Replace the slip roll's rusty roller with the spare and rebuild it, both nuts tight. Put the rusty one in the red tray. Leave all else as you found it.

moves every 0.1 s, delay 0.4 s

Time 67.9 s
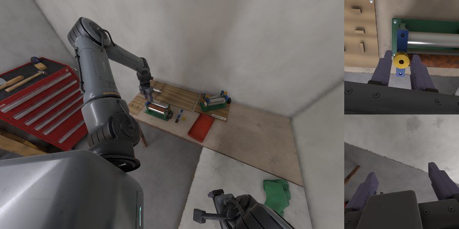C552 R541630241500600499514499401094e542513181 L457660409500600500579500439035e433537359 E582552

L500500500500553500500
L501500500500552499500
L500500500500553500500
L500500500500553500500
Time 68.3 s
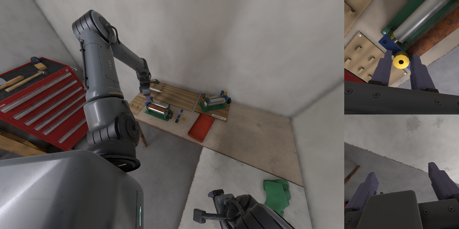C552 R541630241500600499514499401094e542513181 L457660409500600500510500400035e440533359 E582552

L500500500500549500500
L500499500500530500500
L500500500500510500500
hold
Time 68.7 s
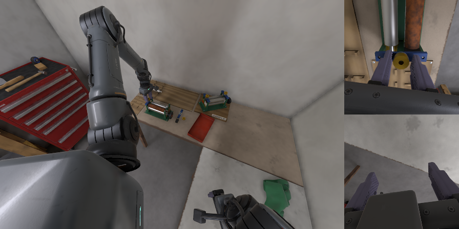C552 R541630241500600499514499401094e542513181 L457660409500600500435500424035e447530360 E582552

L500500500500500500465
hold
hold
hold
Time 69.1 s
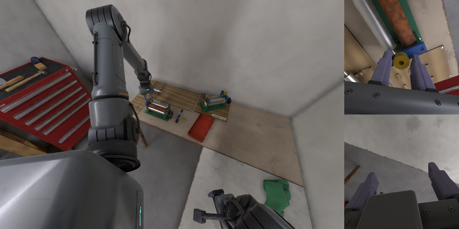C552 R541630241500600499514499401094e542513181 L457660409500600500412500453035e452529360 E582552

hold
hold
hold
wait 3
L499500500500478500500
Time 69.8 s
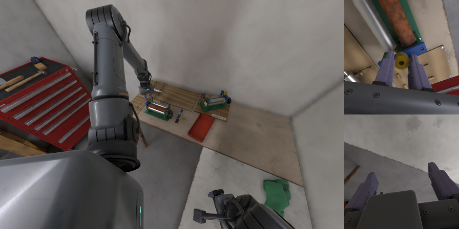C552 R541630241500600499514499401094e542513181 L457660409500600500412500453027e452529360 E582552

L499500500500455500500e481505499
L499500500500447500500
L499500500500447500500
L499500500500447500500
L499500500500447500500
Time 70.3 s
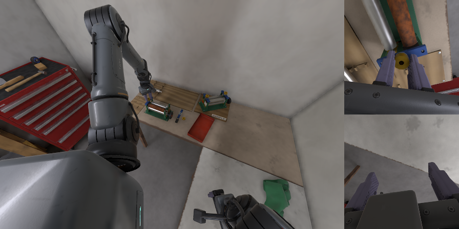C552 R541630241500600499514499401094e542513181 L457660409500600500425500434026e451529360 E582552

L499500499500447500500
L499500499500447500500
L499500499500447500500e483510499
L499500499500447500500
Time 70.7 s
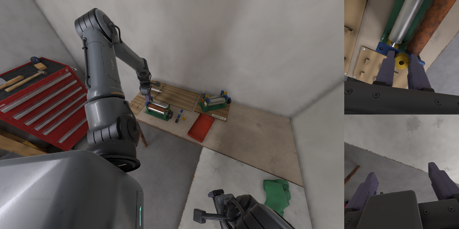C552 R541630241500600499514499401094e542513180 L457659410500600500496500400026e442532359 E582552

L499500498499447500500
L499500498499448500500
L499500498499447500500
L499500498499447500500e486512498
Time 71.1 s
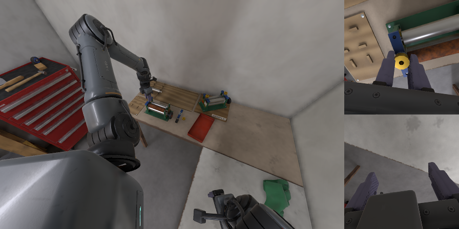C552 R541630241500600499514499401094e542513180 L457660410500600500569500428026e436536359 E582552

L500500498499447500500
L500500498499447500500
L500500498499447500500
L500500498499447500500
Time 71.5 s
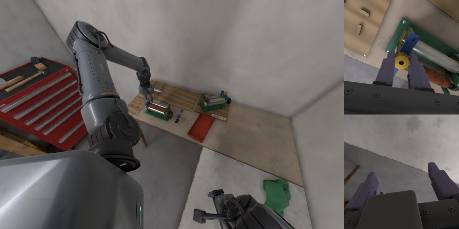C552 R541630241500600499514499401094e542513181 L457660410500600501600500500026e430540358 E582552

L501500498499448500500
L501500498499447500500e489513498
L501500498499447500500
L501500499499447499500
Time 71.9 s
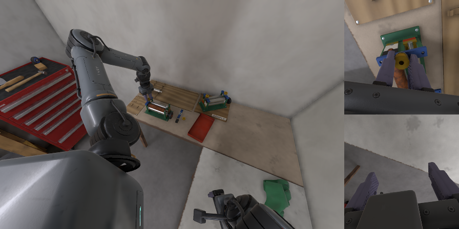C552 R541630241500600499514499401094e542513180 L457659410500600500569500572026e425545358 E582552

L501500499500447499500
L501500499500447500500
L501500500500448500500e493515499
L501500500500447500500
